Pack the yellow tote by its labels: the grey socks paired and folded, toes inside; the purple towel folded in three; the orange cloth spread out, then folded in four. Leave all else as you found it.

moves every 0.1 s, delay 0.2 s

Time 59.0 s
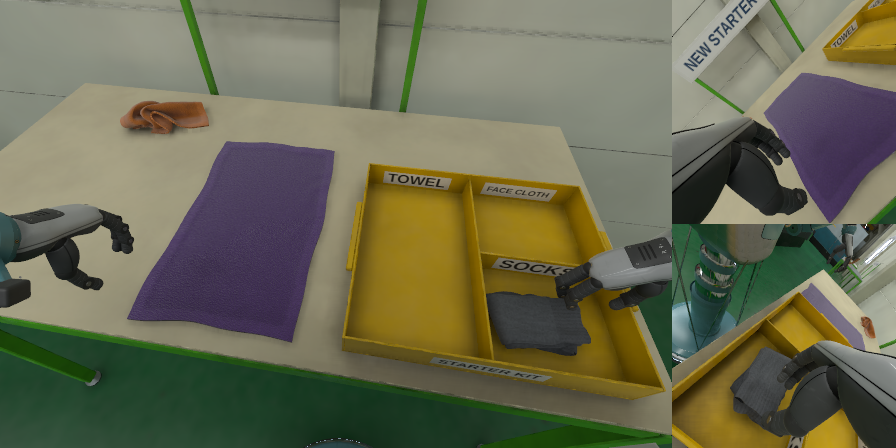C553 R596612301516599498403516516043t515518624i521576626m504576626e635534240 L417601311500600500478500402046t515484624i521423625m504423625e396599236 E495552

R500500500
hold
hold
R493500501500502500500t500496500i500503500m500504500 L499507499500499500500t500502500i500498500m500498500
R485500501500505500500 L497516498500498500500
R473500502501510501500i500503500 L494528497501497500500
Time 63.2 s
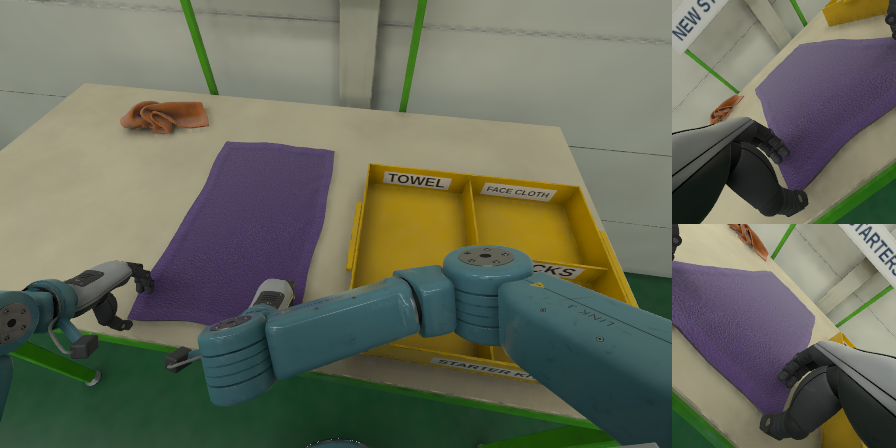C553 R475632301501600502513498599050t515515624i521579626m504579626e543586291 L413632308500600501488501401049t515485624i521421625m504421625e406605215 E495552

R500504500 L500504500500500500500
Ri500501500 Lm500499501
L500503499
Rt501500500m499501500
Li501499501
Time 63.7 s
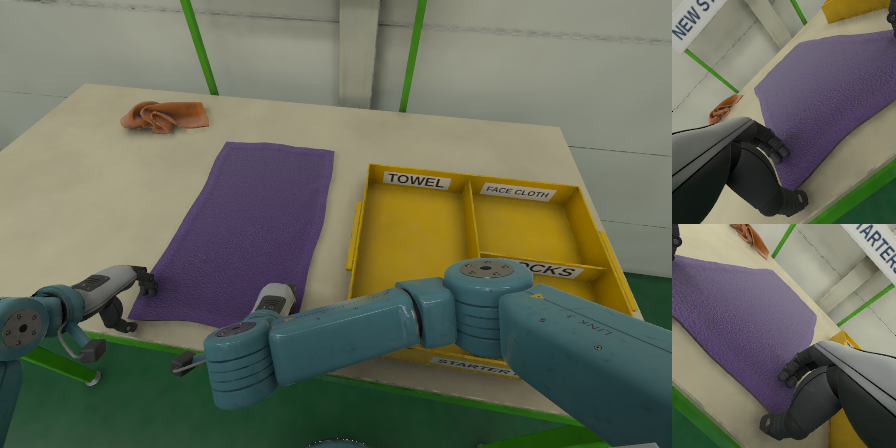C553 R475635301501600503513497599049t515515624i521579625m504579625e543588290 L413635309500600503488503401049t515485624i521422625m504422625e407605215 E495552

Rt501503500i500498500m500498500 Lt500497501i500502501m500502501
R500503500500500500500t501505500i500495500m500496501 Lt500495500i500505500m500504500
Li500505500m500505500
R500503501500500500500t500505500i500495500m500496500 L500504500500501499500t500495500i500506500m500505500
R501503501500500500500t500504500i500495500m500495500e502505496 L500504501t500496500i500505500m500505500
R501503502t500504500i500495500m500495500e502507494 L500504501t500496500i500505500m500504500
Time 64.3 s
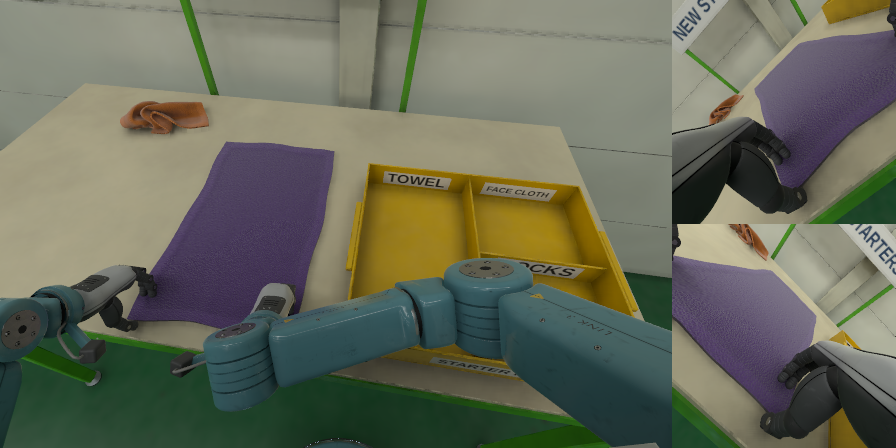C553 R475635301500600503513497599045t515517624i521576625m504577625e543588289 L413635309500600503488503401043t515482624i521424625m504424625e407605214 E495552

R501503503500500500500t500504500i500495500m500495500e502507494 L500504502t500495500i500506500m500505500
R501503503t500504500i500495500m500495500 L500504503500500500500i500506500m500504500
R501503503501500499500t500505500i500495500m500496500 L500504502t500495500i500506500m500504501
R501503503t500505500i500495500m500496500 L500504502t500495500i500506500m500504501
R501503503t500505500i500494500m500496500 L500504503500500500500t500494500i500506500m500505501
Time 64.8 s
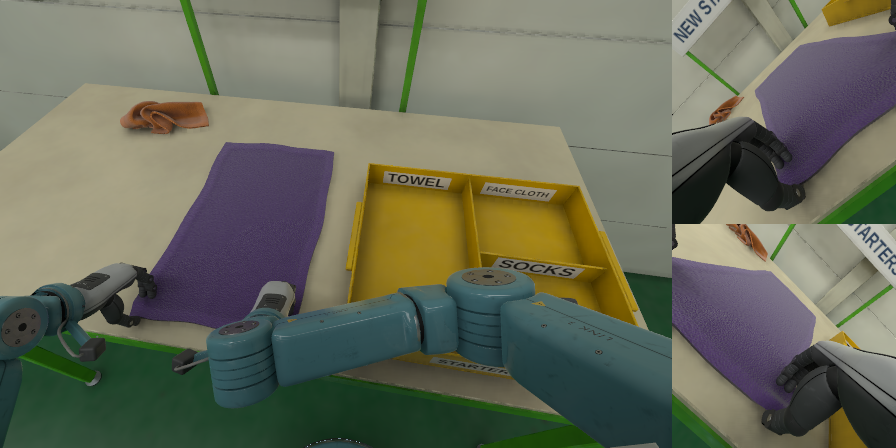C553 R475635302500600504513496599035t515520625i521570625m504570625e544590288 L413635310501600504487504401033t515478625i521431626m504430625e407605215 E495552

R501504504501500500500t500506500i500494500m500496501 L500504503t500494500i500507500m500505500
R501504504t500506500i500494500m500496501 L500504502501500500500t500494500i500507500m500505500
R501504504501500499500t500507499i500494499m500495500 L500504502t500494500i500507500m500506500e506503500
R501504504502500499500t500507500i500493500m500494500 L500504502t500494500i500508499m500505500e506503500
R501504504t500507500i500494500m500495500 L500505503501500500500t500493499i500508499m500505500e504501500
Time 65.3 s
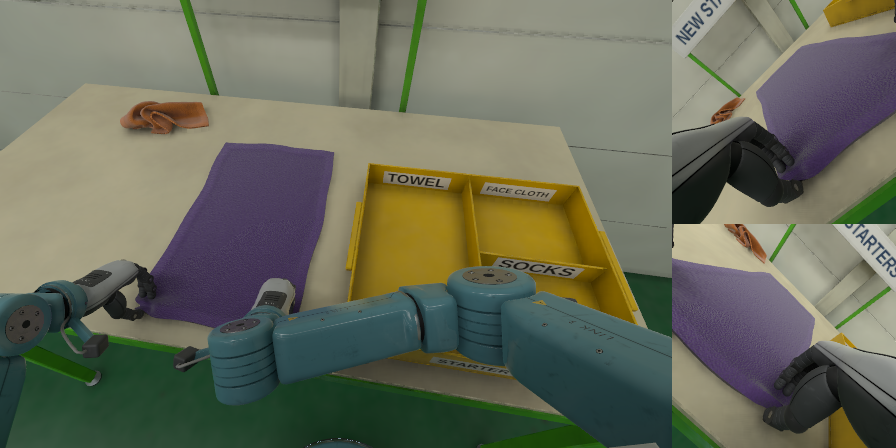C553 R475635303500600505512495599025t515524625i521563626m504564626e544590288 L413635312501600506487506401020t515472625i521438626m504437625e407606216 E495552

R501504503502500499500t500506500i500495500m500495500 L500505502t500493499i500508499m500505500
R501504503503501499500t500508500i500493500m500495500 L500505502502500499500t500493499i500506499m500505500
R501504504503501499500t500508499i500493499m500495500e499497504 L500505503502500499500i500505499m500505500
R502505504503500499500t500509499i500493499m500494500e499496505 L500505502502499499500t500498500i500501500m500505500
R502505504503500499500t500509499i500493498m500494499 L500505502502500500500m500506500
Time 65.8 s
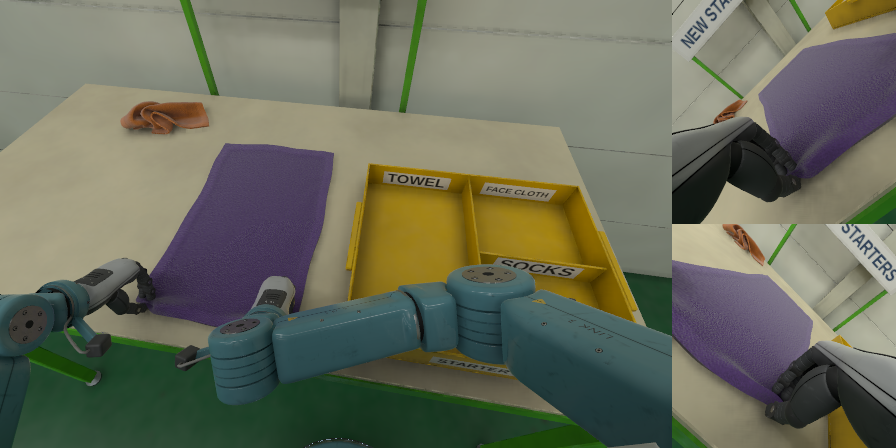C553 R475635305501600509512491599012t515529625i521555626m504557626e544590288 L413635313501600509487509401006t515467625i521447626m504445625e409606216 E495552

Rt500509499m500494499 L500505502502500500500m500506500
R502505503t500503499m500493499 Lt501493499i500503499m500502499
R501505503501500499500t500509498m500497499 Lt501486496i499508497m500503497
Rt501516495i499491496m501495497 Lt502480494i499511496m500505497
R502502503500500499500t501522493i499488495m501495496 L500503502499500500500t502480493i499513495m501506497
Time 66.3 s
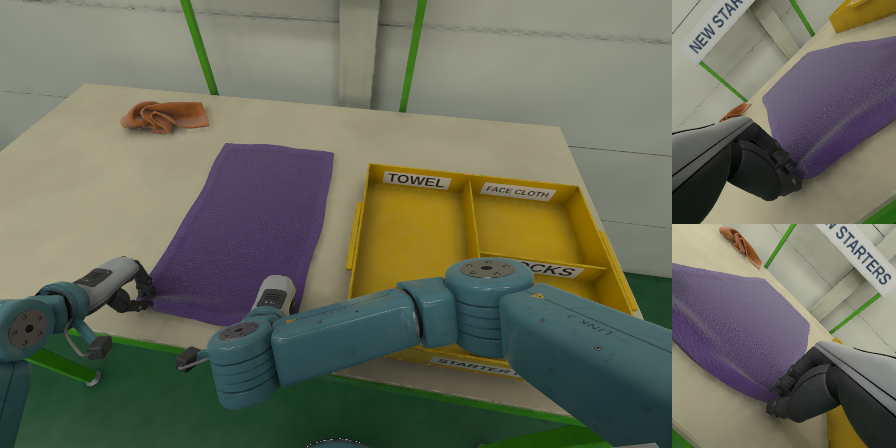C553 R475634306501599512512488599003t515533626i521550626m504552626e544588290 L413634314502599513487513402003t515467625i521449626m504450626e410607215 E495552

R502498505498500499500t501522493i499487495m501494497 L500498504497500500500
R502489510495500500500 L501490509494500501500
R502480513493500501500 L501481513493500501500
R503474517493500501500 L502474517492500501500
R503472520494500501500 L503471520493500501500t500481493
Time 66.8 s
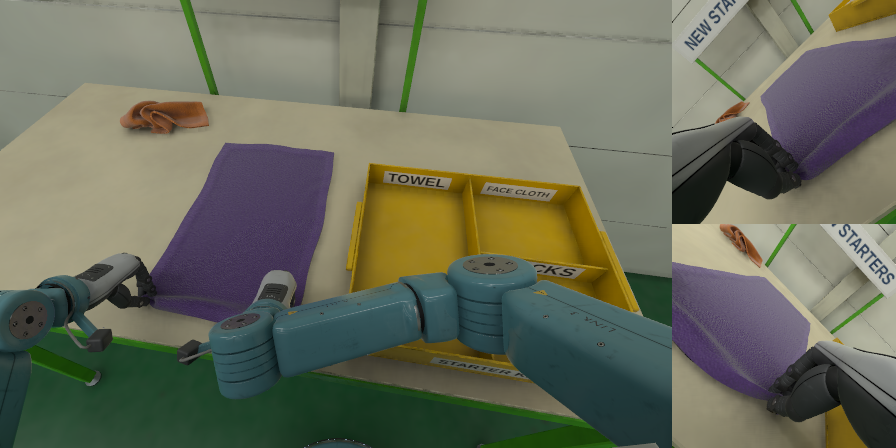C553 R476632307501600509512491599000t516535625i524549625m505549625e545587291 L414633315502600509487509401000t516465625i523450626m505451625e409607219 E495552

R504470524496501500500i495489495 L503469525495500501500
R504469526498500500500e503480514 L504469527
R503474522e503482512 L503474523
R502482516i497488495e502488508 L503482516
R501492508e501495504 L502492508
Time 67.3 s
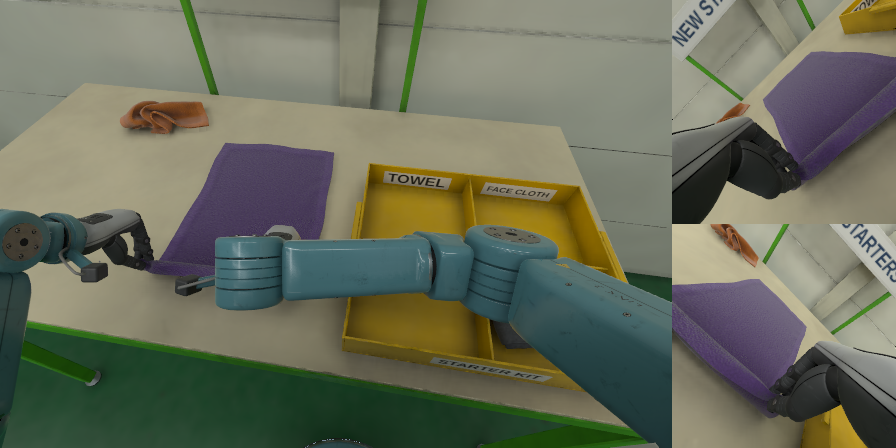C553 R478618318500600500513500599000t515535625i522549625m505549625e547580297 L415618326500600499487499401000t516464625i523450626m505452625e404603240 E495552

L500497503
hold
R500500500
hold
hold
R501498507 L501498507
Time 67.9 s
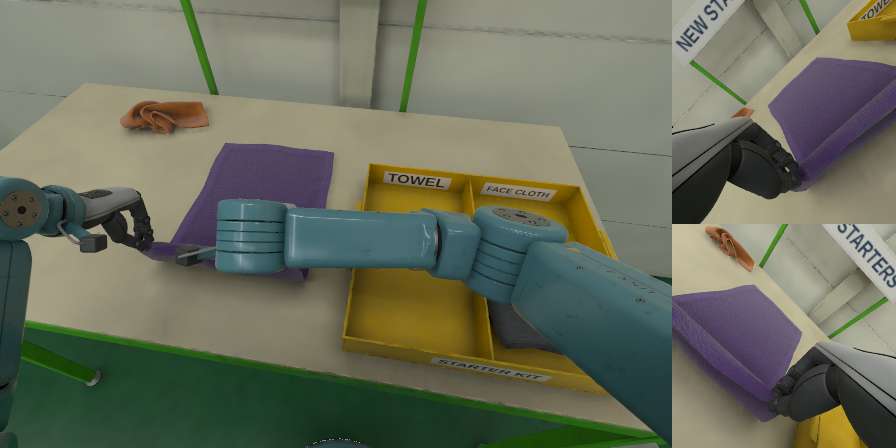C553 R478613323500600500512500599000t514536625i520550625m505549625e548576299 L416613331500600499487499401000t516464625i523450626m505452625e404601247 E495552

R503496516 L503496516
R505494528 L505494528501500500500
R506495537 L506495536
R506501541500501501500 L507501541
R506509541e503492504 L506509541
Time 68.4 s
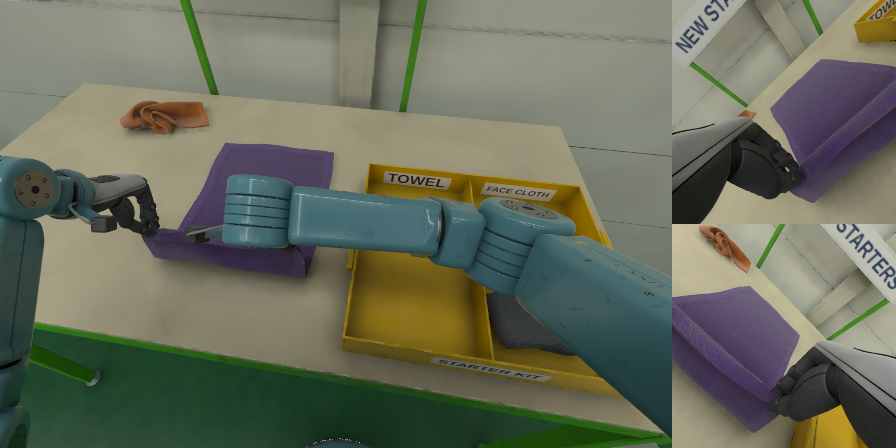C553 R480611331500600500512500599000t514536625i520550625m505549625e549574301 L417611339500600499487499401000t516464625i523450626m505452625e405599252 E495552

R506517538501500500500e501495502 L506516538
R505522534e499499500 L505521534
R504525528 L505525528
R503527523 L504527523
R502526517 L502526517
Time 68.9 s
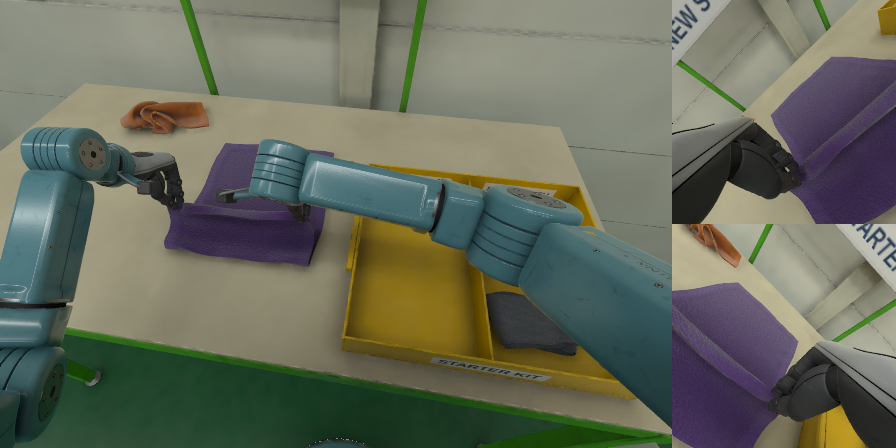C553 R482618351500600500513500599000t514536625i520550625m505549625e549571302 L420618358500600499487499401000t516464625i523450626m505452625e411594267 E495552

R502524512 L502524513
R502521509 L501521510
R501517508 L502516508t500481494
R501510507t502510496i501496498m500503499 L501509507t500490497i498503499m499496500
R501504506t501493499i501514501m500513500 L501504506t499507499i498487501m499487500
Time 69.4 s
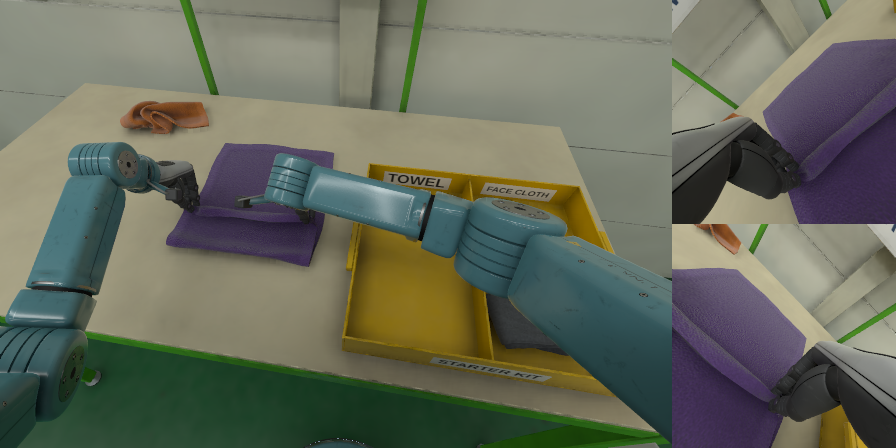C553 R484630358500600500513500599000t514536625i520550625m505549625e546574300 L422630366500600500487500401000t516464625i523450626m505452625e416592272 E495552

R501501505t501482499i501524500m500524501 L501502505t499518500i500473501m499477501
R501501505t501480499i499525500m500521500 L501501505t500522500i499474499m500480501
R500500506i500519498m500516500e498495503 L501500506t500520499i499481498m500485500
R501499507t500493500i500509499m500508500e498492504 L501499507t500508500i499494499m500490500
R502498511e497488505 L502498511t500501500
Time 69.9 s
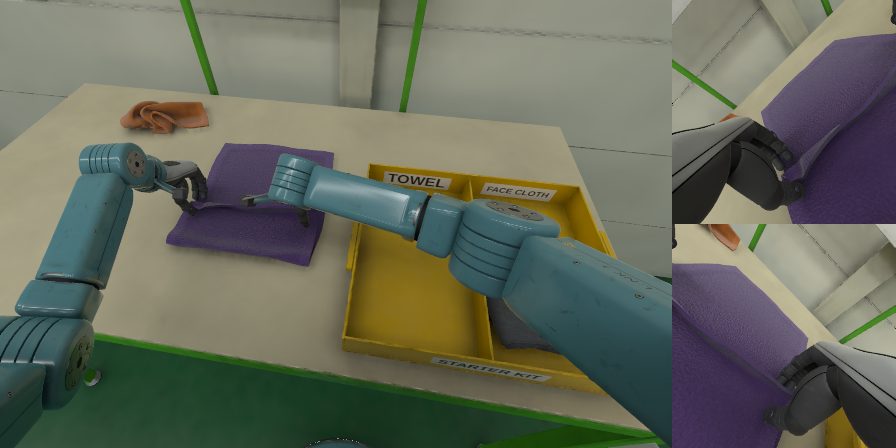C553 R484632361500600500513500599037t515520624i521572626m504571625e544574300 L422632369500600500487500401038t515480625i522426626m504430626e417591274 E495552

R503496515i500501500e495485506 L502495516
R503488519e495482507 L504489518m500499500
R506482521 L507482519500499500500
R516479521499497500500 L516480515500497500500
R527482521499495500500 L526482510500495500500
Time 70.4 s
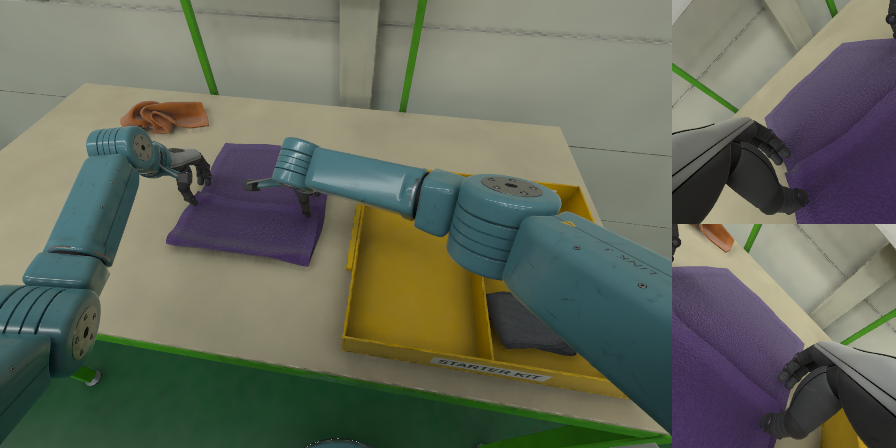C553 R485629369500600500513500599047t515516624i521578625m504577625e542568303 L424629376500600500487500401047t515484624i521423626m504423626e420585280 E495552

R539488522499493500500 L539488506500493500500
R546494523499491501500 L546494504499491500500
R550497523499490501500e539495504 L549497502499490500500
R547498522500491500500e533497502 L547497501499491500500
R537498517500493500500e522499500 L538498501499493500500
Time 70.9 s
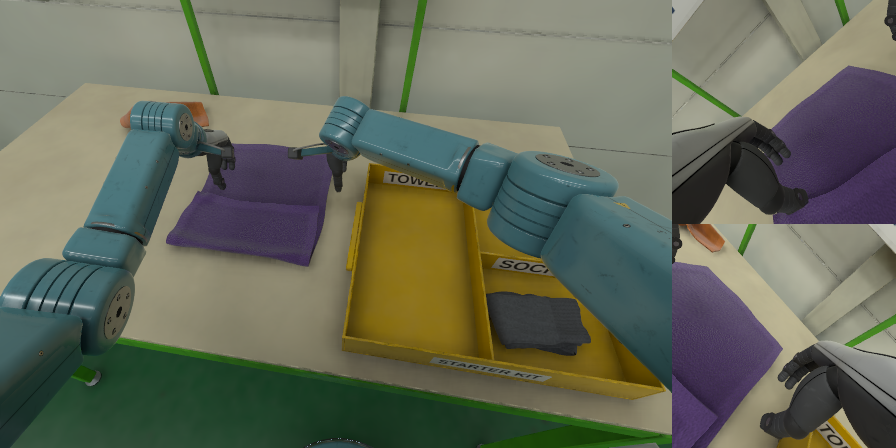C553 R503622380500600498501502600047t515516624i521578625m504577625e554563306 L441622381500600499499499400046t515484625i521423626m504423626e429582286 E495552

R525499511499495500500 L525499501499495500500e511494505
R514499506t499501500 L512498501e502495503
Rt497501500
hold
Rt496500500
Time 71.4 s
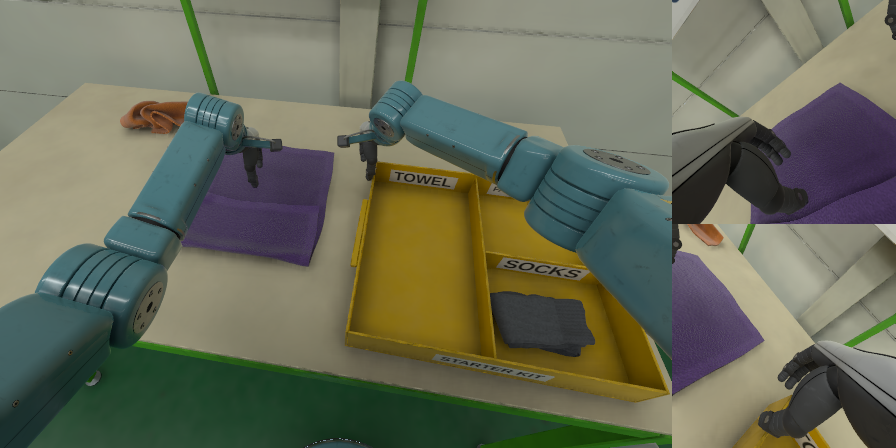C553 R517621387500600498492502600046t517516624i521578625m504577625e565562307 L455621381500600498509498400046t515484625i521423626m504423626e438580288 E495552

hold
B501501499
Rt497499500 B503507497
B509516492
B515526487
Rt501500500 B521535482
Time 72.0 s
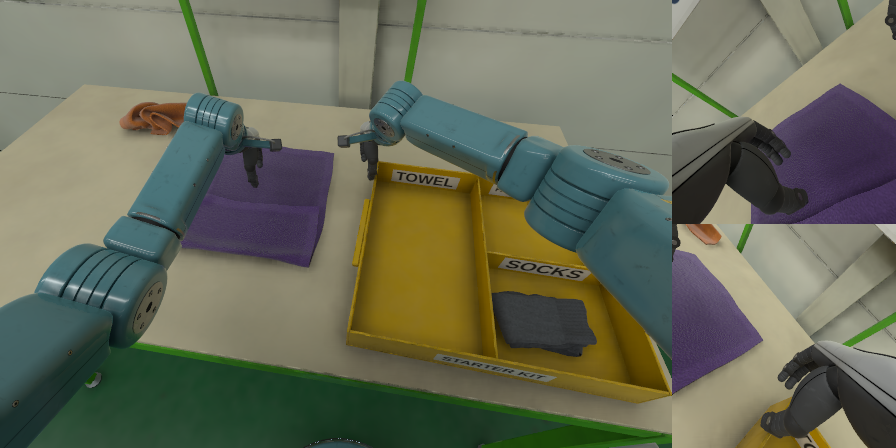C553 R517622387500600498492502600046t514517624i521578625m504577625e565562307 L455621381500600498509498400046t515484625i521423626m504423626e438580288 E495552

Rt502500500 B525543477
B529549474
B531554472
L500501501 B532555471
B532555471
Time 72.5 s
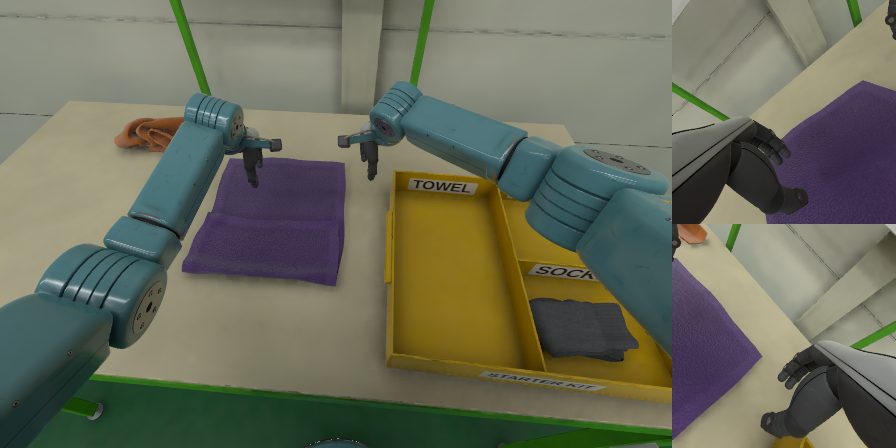C553 R517621387500600498492502600046t515517624i521578625m504577625e567562306 L455621381500600498509498400046t515484625i521423626m504423626e441580286 E495552

B531553472
B529549474
B525543478
B520535482
B515526486
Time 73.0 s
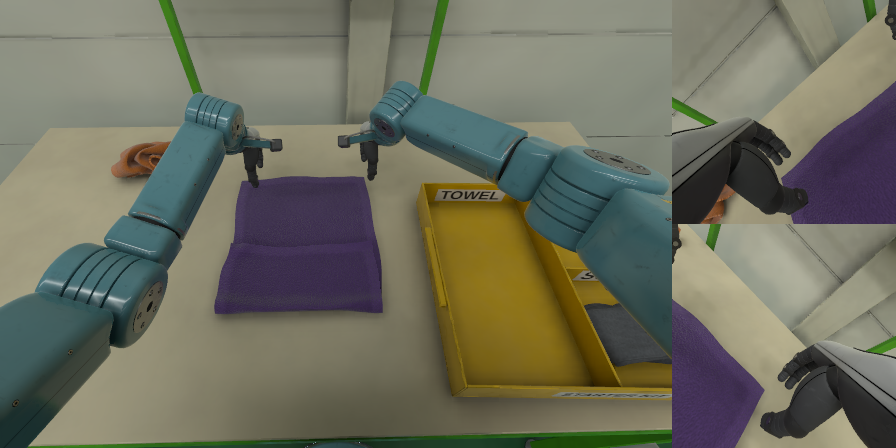C553 R517622386500600498492502600046t515517624i521578625m504577625e567562306 L456622381501600498509498400046t515484625i521423626m504423626e441579286 E495552

B510516491
B504506496
hold
hold
hold
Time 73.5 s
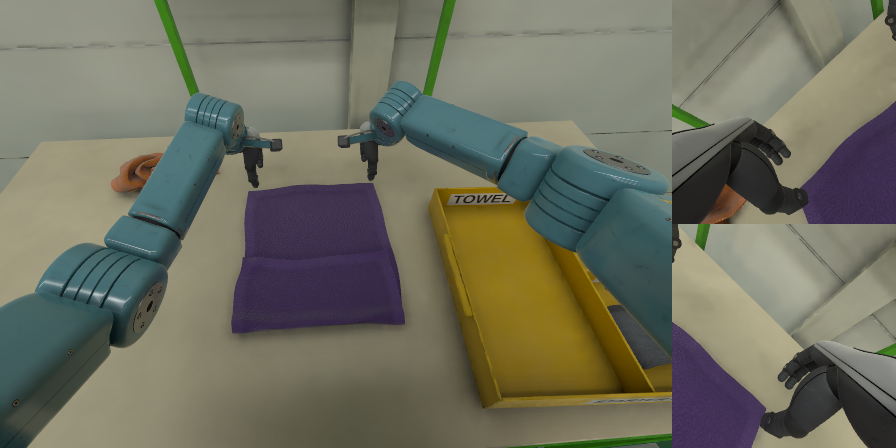C553 R517622386500600497492503600046t515517624i521578625m504577625e565562306 L456622381501600498509497400046t515484625i521423626m504423626e439579288 E495552

hold
hold
hold
R498508499t500498500i500502501m500503500 L498508498t500502500i500498500m500498500
R497517498500499500500 L496517496
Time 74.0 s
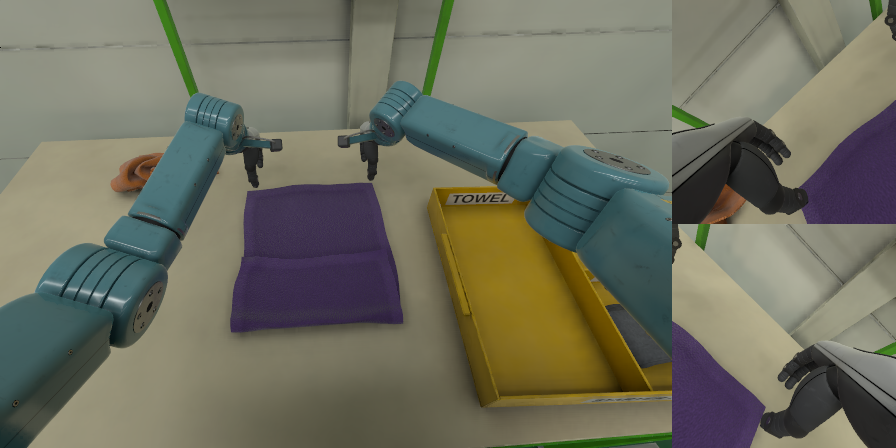C553 R517622387500600498492502600046t515517624i521578625m504577625e565562307 L455621381500600498509498400046t515484625i521423626m504423626e438579288 E495552

R495524496i500501500m500502500 L495525495500499500500
R496527496501499500500 L495526495
R497524497 L496523496
R499518499 L498518498
R500509500 L500510500
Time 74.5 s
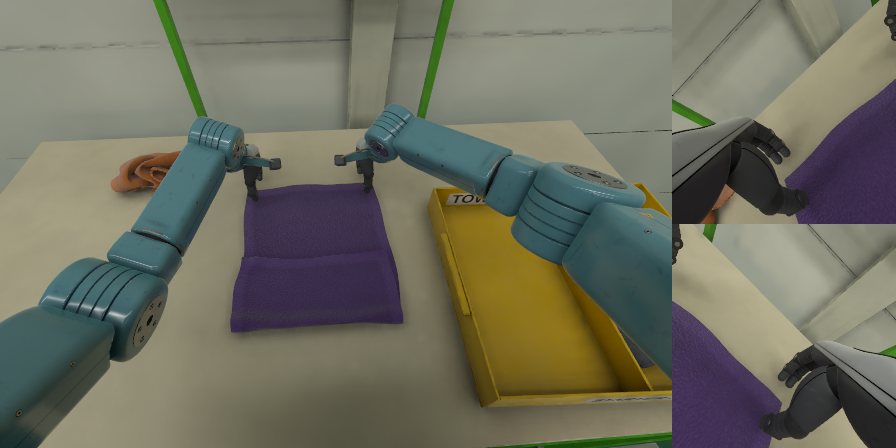C553 R515632385500600498490502600049t515515624i521579625m504579625e562566305 L454632379500600498509498400050t515486624i521421626m504421626e438583286 E495552

R499505500 L500505500
R500503500 L500503500
Rt501499500
hold
Rt502499500
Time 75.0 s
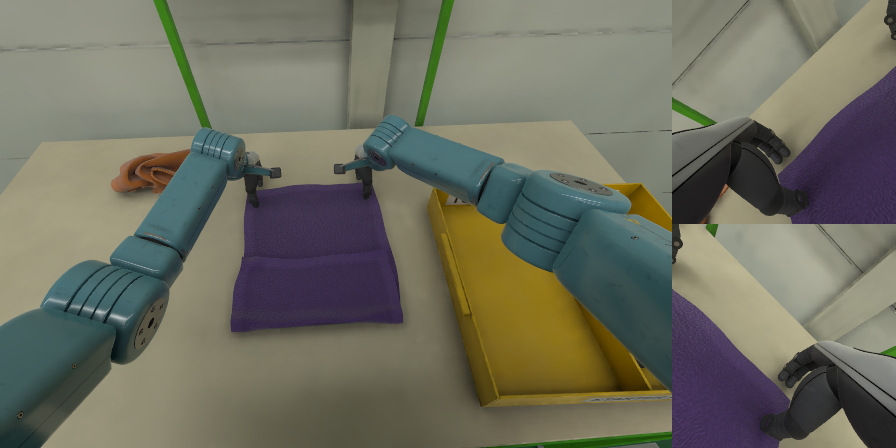C553 R515635385500600498490502600050t514515624i521579625m504579625e560568305 L453635379500600498509498400050t515486624i521421626m504421626e438584286 E495552

hold
Rt501505500i500495500m500495500 L500503499t500494500i500505500m500505500
R500503499499500500500 L500503499500499500500
Ri500495500m500495500 L500503498i500506500m500505500
R501503499499500499500t501505500i500495500m500495500 L500503498t500495500i500506500m500505500
R501503498i500495500m500495500 L500503497500500501500t501495500i500507500m500505500
R501503497t501504500m500495500 L500504497i500507500m500505500
R501503497499500500500t501504500i500495500m500495500 L500504497t501495500i500507500m500506500
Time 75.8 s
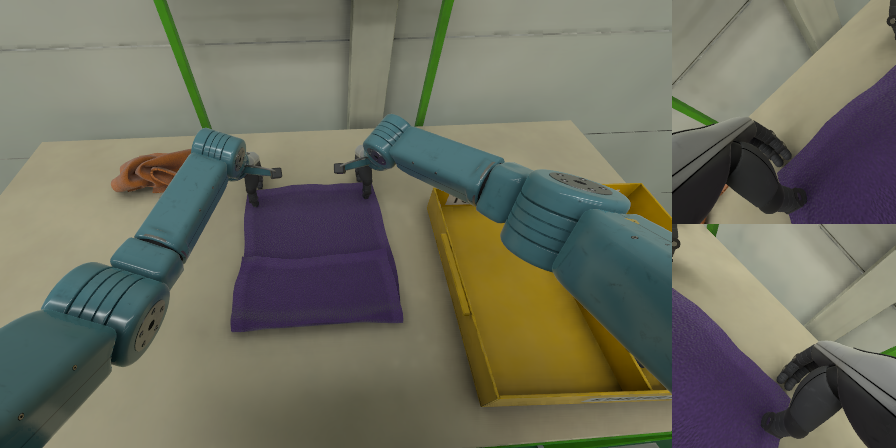C553 R515635385500600497490503599041t514517624i521574625m504574625e559568305 L453635379501600498510498401041t514482624i521427626m504426626e438584285 E495552

R501503497t500504500i500495500m500495500 L500504497t501495500i500507500m500506500
R501503497t500504500m500495500 L500504497499500500500t501495500i500507500m500506500
R501504497t500504500i500495500m500495500 L500504497t501495500i500507500m500506500
R501504497t500504500i500495500m500495500 L500504497t501495500i500507500m500506500
R501503497499500500500t501504500i500495500m500495500 L500504497t501495500i500507499m500506500
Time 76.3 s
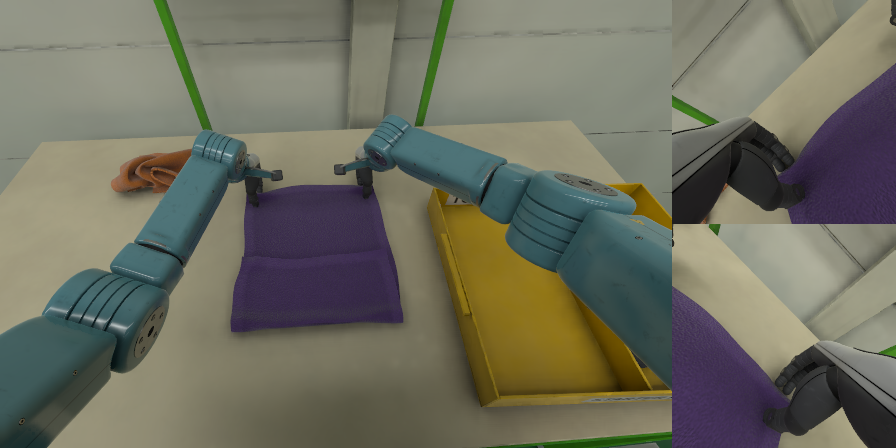C553 R515635383500600496490504599029t515523624i521567625m504566625e561569305 L454635377500600497510497401026t515477624i521438626m504435626e438585284 E495552

R501503496498500499500t501504500i500495500m500495500 L500504497499500500500t500494500i500508499m500506500
R501503497t501504500i500495500m500495500 L500504497t500494500i500507499m500506500
R501504497t500504500i500495500m500495500 L500504496t500494500m500506500
R501504497498500500500i500494500m500495500 L500504496499500500500t501493500i500506499m500506500
R501504496t500504500i500494500m500494500 L500504496t501493500m500506500
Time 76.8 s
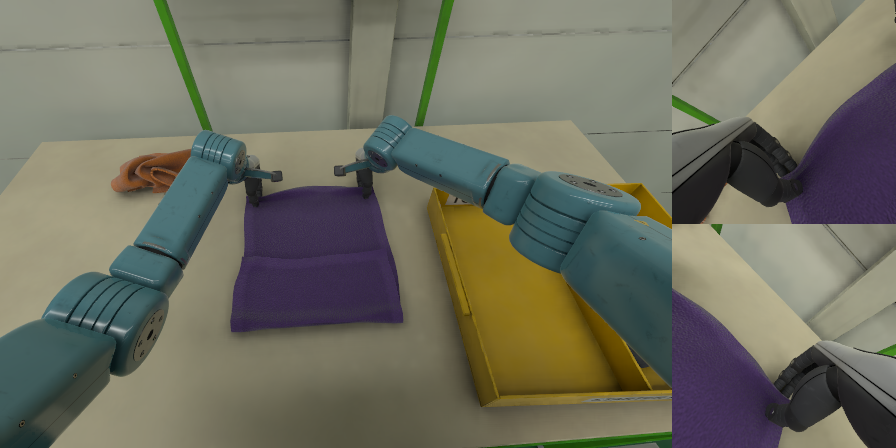C553 R515635382501600495490505599016t515528624i521561626m504559626e562569304 L454635376500600496510496401011t514472625i522447626m504444626e437586283 E495552

R501504497498500499500t500504501i500494500m500494500 L500504497498500500500t501492499m500507499
R501504496497500499500t500504500i500494499m500494499 L500504497498500500500t501492498i499506498m500504498
R501504496t500506500i500493499m500494499 L500504496498500500500t502485496i498510496m501506497
R501504497497500500500t500508499i500493498 L500504496498500500500t502480493i497514494m501507495
Rt501504499i500496499m500498499 Lt502480493i498514494m501508496
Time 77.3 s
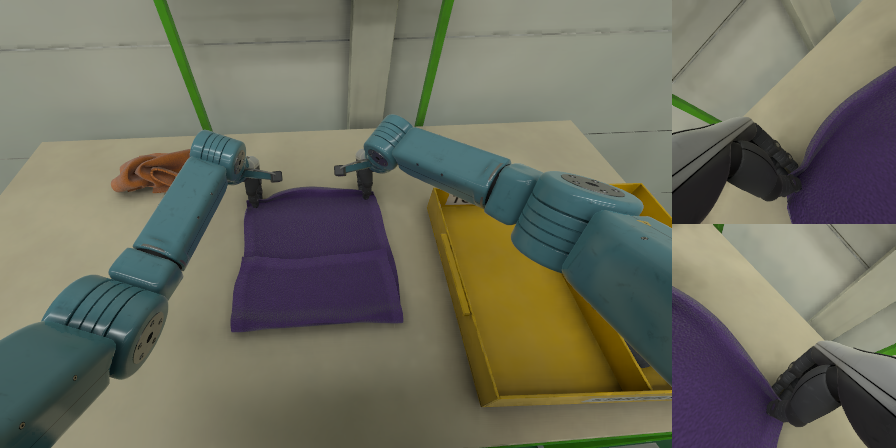C553 R516635381501600493490508599006t515532625i521554626m504552626e563569305 L454635375500600495510495401004t514468625i522448626m503450627e437587283 E495552

R501504498t501511497i499493498m500496498
Rt502517495i498490496m500494497 L500503499499500500500t503481494
R501503498t503521493i498487494m500492496
R502501498i498488495 L500501498
R502496496501500499500 L500496495501500500500
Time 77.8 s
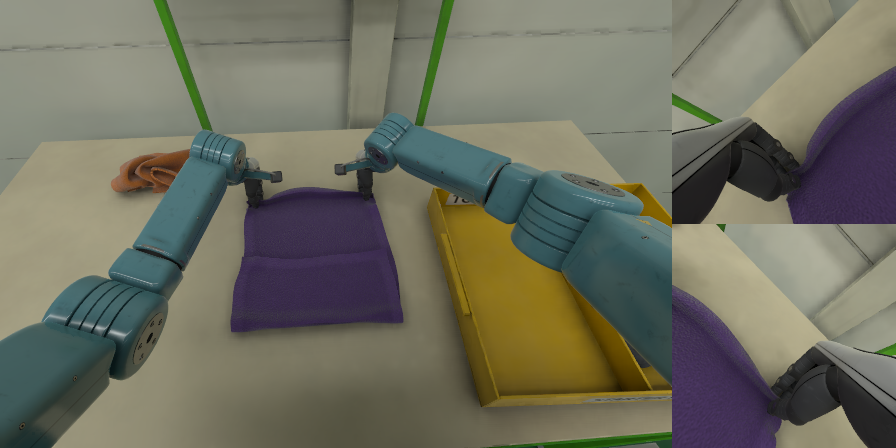C553 R516635380501600490490510599002t514533625i521551626m504550626e563568305 L454635374500600493510493401000t516466625i525450626m504450626e437587283 E495552

R502488492503500500500 L500489492503500500500
R502480488505500501500e527495499 L501482489504500500500e486510490
R502475485505500501500 L501476486504500500500e480507491
R502473482505500500500 L502474483503500500500e476504492
R502471479503500500500 L502472480502500500500e474501494
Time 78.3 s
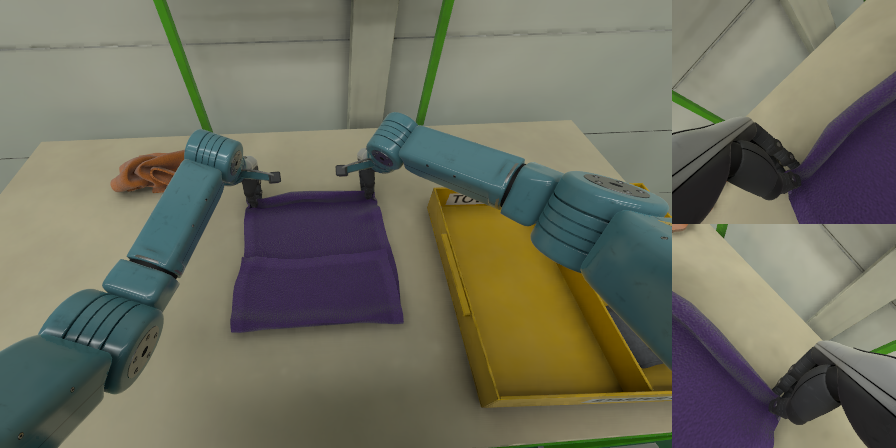C553 R516630376501600494490506599000t513535624i520550625m503549626e570568304 L454631371500600496510496401000t516465625i525451625m504451626e434590279 E495552

R502469475502500500500 L502471476e476500494
R502467473 L502470473500500500500e483501494
R502471475 L502473475
R502479481 L502480482
R501488488 L501488489
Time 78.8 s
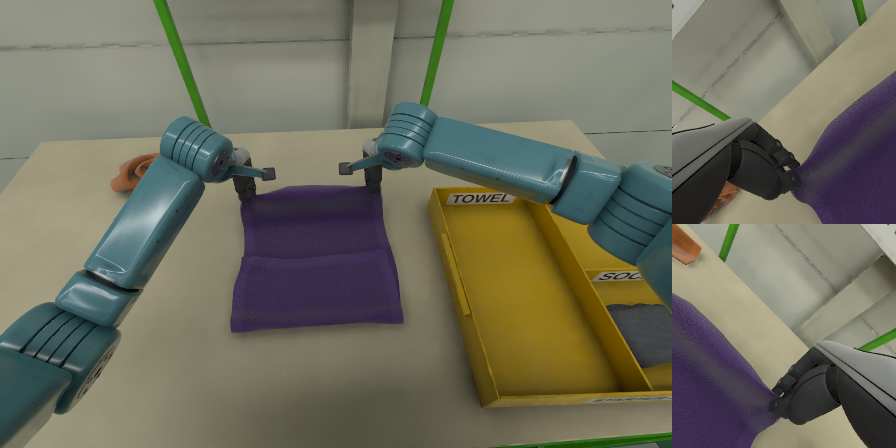C553 R517615365500600500490500599000t513535624i520550625m503549626e583564302 L455616359500600500510500401000t516465625i525451625m504451626e423592275 E495552

R500495495
hold
R500500500
hold
hold
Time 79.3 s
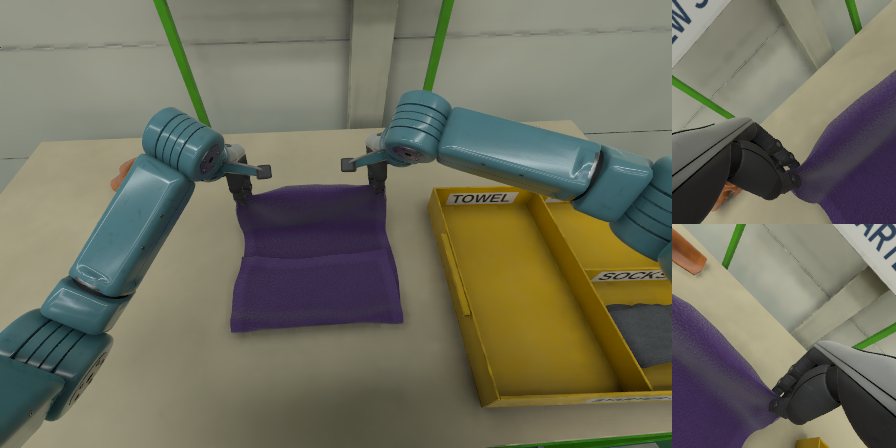C553 R518608359500600500490500599000t513535624i520550625m503549626e586562302 L455610354500600500511500401000t516465625i525451625m504451626e421592274 E495552

R500498495 L500498495
R501496487 L501496488
R502494475 L502493477
R504492465500501500500 L502491467500501500500
R504496459e516500492 L503495460
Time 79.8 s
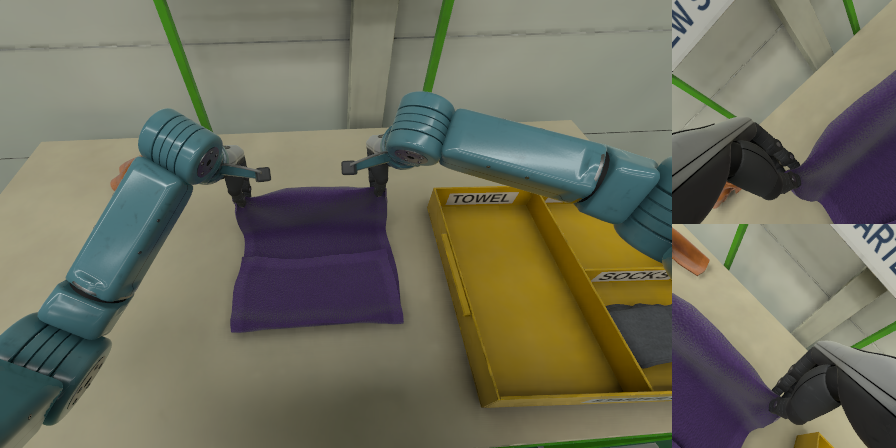C553 R518607356500600500490500599000t513535624i520550625m503549626e587562301 L456609351500600500510500401000t516465625i525451625m504451626e421593273 E495552

R504503456 L503502458
R504511457 L503511459
R503517459 L503516462
R503522464 L502521466
R503525468 L502524470
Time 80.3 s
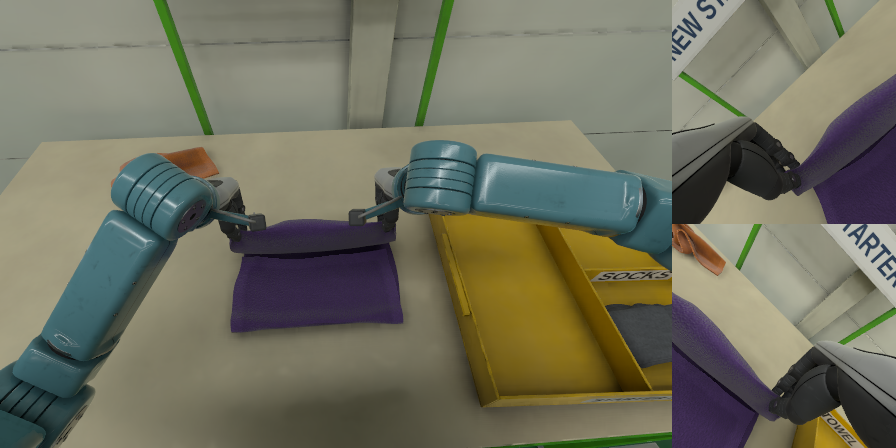C553 R520609334500600500491500600000t513535624i520550625m503549626e595564297 L457610330500600501510501400000t516465625i525451625m504451626e417599263 E495552

R502527473e505513490 L502526474
R502528477e503513491 L502526479
R501526483e502513491 L501526483
R501525487e502512492 L501524488
R501523490 L501521491
